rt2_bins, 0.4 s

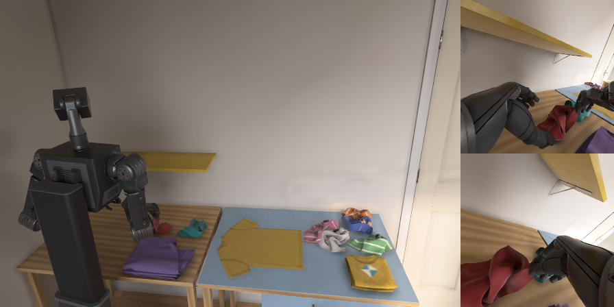R 441 -23 931, 25 -1 -97, 80 -56 21, 0, tips 13 35 106, 18 43 106, 2 37 105, -10 38 102, -23 40 92. L 391 195 1000, 2 -83 -56, -98 9 -17, 62, tips 13 -2 104, 17 -77 106, 3 -76 105, -11 -77 102, -23 -78 91. Base. Camera -928 -1002 1906, 87 33 -36, 33 -94 -5

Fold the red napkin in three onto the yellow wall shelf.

0 126 128 155 110 103 154 255 128 128 128 128 128 128 128 128 128 128 128 128 128 128 128 128 128 128 128 128 128 61 128 128 128 128 128 128 128 128 128 128 128 128 128 128 128 128 128 128
